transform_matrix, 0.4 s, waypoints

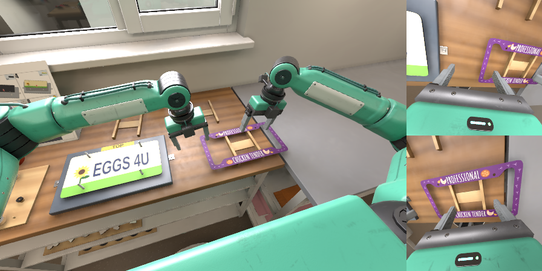R 485 -323 92, 0 18 -98, -1 -98 -18, 92. L 484 -88 91, 1 -17 -98, 1 -99 17, 92. Base. Head -16 48. Camera 130 -24 521, 64 -18 -75, -28 -96 0
right matrix: 1.000 -0.006 0.000 0.485 -0.006 -0.984 0.177 -0.323 -0.001 -0.177 -0.984 0.092; gripper: 0.092
left matrix: 1.000 0.006 0.008 0.484 0.007 -0.985 -0.172 -0.088 0.007 0.172 -0.985 0.091; gripper: 0.092
base: 0.000 0.000 0.000
head: -0.281 0.839

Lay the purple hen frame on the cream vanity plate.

right matrix: 1.000 -0.008 0.000 0.482 -0.008 -0.985 0.173 -0.410 -0.002 -0.173 -0.985 0.078
left matrix: 1.000 0.005 0.010 0.481 0.007 -0.984 -0.180 -0.170 0.009 0.180 -0.984 0.075
head: -0.282 0.838
